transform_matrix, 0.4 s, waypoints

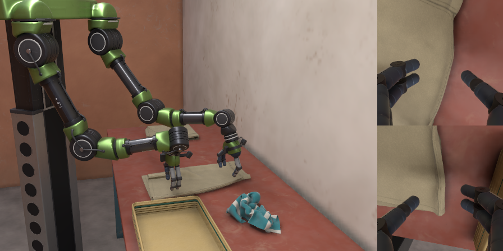R 485 8 886, -8 12 -99, 68 -72 -14, 59, tips 0 -39 146, 12 37 147, -12 37 147. L 668 217 887, -18 25 -95, 81 -50 -29, 60, tips 0 39 146, 12 -37 147, -12 -37 147. Base. Camera 1051 -1324 1539, -33 90 -28, 94 35 0
right matrix: 0.728 0.681 -0.076 0.485 0.685 -0.719 0.119 0.008 0.027 -0.139 -0.990 0.886; gripper: 0.059; thumb: 0.000 -0.039 0.146; index: 0.012 0.037 0.147; middle: -0.012 0.037 0.147
left matrix: 0.550 0.815 -0.183 0.668 0.827 -0.502 0.254 0.217 0.115 -0.291 -0.950 0.887; gripper: 0.060; thumb: 0.000 0.039 0.146; index: 0.012 -0.037 0.147; middle: -0.012 -0.037 0.147
base: 0.000 0.000 0.000

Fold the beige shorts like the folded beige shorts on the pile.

right matrix: 0.728 0.682 -0.076 0.486 0.685 -0.718 0.118 0.009 0.026 -0.138 -0.990 0.993; gripper: 0.060; index: 0.012 0.038 0.147; middle: -0.012 0.038 0.147
left matrix: 0.550 0.815 -0.184 0.668 0.827 -0.501 0.256 0.218 0.116 -0.293 -0.949 0.993; thumb: 0.000 0.040 0.146; index: 0.012 -0.038 0.147; middle: -0.012 -0.038 0.147
